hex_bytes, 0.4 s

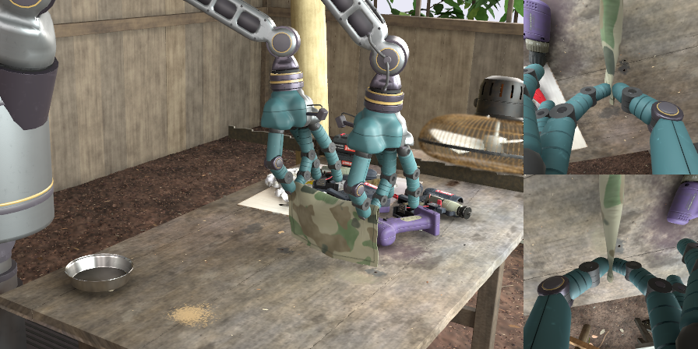R 259 546 1564, -5 100 7, 72 -1 69, 0, tips 0 -17 232, 37 124 232, 0 10 235, -37 124 232. L 94 546 1739, 10 99 -10, -72 0 -70, 0, tips 0 17 232, 37 -125 232, 0 -10 235, -37 -124 232. Camera 718, 1 29 96, 100 -2 0

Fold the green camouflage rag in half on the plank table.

800800800800800800FFF800800800800800800800800800800800800800800800800800800FFF800800800800800800800800800800800800
